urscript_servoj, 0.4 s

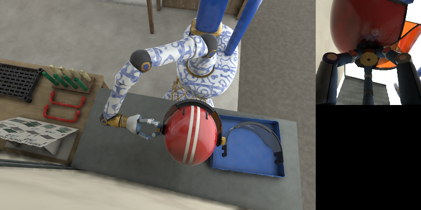R joints 56 70 20 67 44 112 152, 475 -156 206, 2 100 2, -95 1 31, 27, tips 0 -22 145, 19 11 145, -18 10 145. Torso joints 514. Base. Camera 665 -84 1012, -35 -11 -93, -20 98 -4
servoj([0.9741, 1.2198, 0.3544, 1.1758, 0.7620, 1.9467, 2.6494])
rq_move(206)
set_thumb([0.000, -0.022, 0.145])
set_index([0.019, 0.011, 0.145])
set_middle([-0.018, 0.010, 0.145])
set_torso([0.514])
set_base([0.000, 0.000, 0.0000])

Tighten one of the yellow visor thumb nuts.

servoj([0.9667, 1.2178, 0.3422, 1.1759, 0.7704, 1.9512, 2.6992])
rq_move(233)
set_thumb([0.000, 0.004, 0.130])
set_index([-0.013, -0.011, 0.120])
set_middle([0.014, -0.006, 0.122])
set_base([0.000, 0.000, -0.0002])
